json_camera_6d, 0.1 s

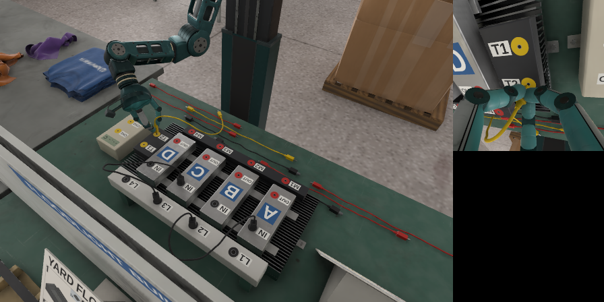R -247 -81 941, 28 71 65, -24 -60 76, 2, tips 0 -13 150, 1 1 149, -11 7 150. Base. Camera 769, 3 -67 -74
{"arm": {"position": [-0.247, -0.081, 0.941], "rotation": [-0.929, 0.369, -0.001, -0.240, -0.604, 0.760], "gripper": 0.002, "thumb": [0.000, -0.013, 0.150], "index": [0.001, 0.001, 0.149], "middle": [-0.011, 0.007, 0.150]}, "base": [0.000, 0.000, 0.000]}

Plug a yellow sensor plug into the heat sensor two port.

{"arm": {"position": [-0.248, -0.077, 0.946], "rotation": [-0.931, 0.365, -0.013, -0.242, -0.591, 0.769], "gripper": 0.020, "thumb": [-0.001, 0.014, 0.131], "index": [-0.013, -0.008, 0.139], "middle": [0.019, -0.018, 0.119]}, "base": [0.000, 0.000, 0.000]}
